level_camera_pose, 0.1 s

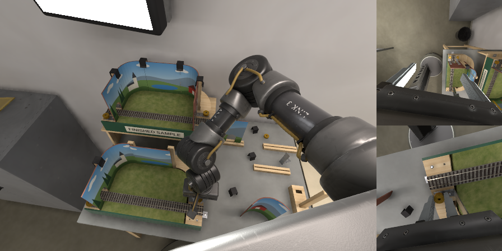R 41 687 200, 0 100 0, -99 0 12, 24. L -456 272 100, 1 100 0, 36 0 93, 110. Base. Head -14 52. Camera 769, 0 79 62, 100 0 0
R510672300500600500401500512024 L386568275501600500536500593110 B500500500 E500500

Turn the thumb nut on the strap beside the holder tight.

R510672300499600500421500561000
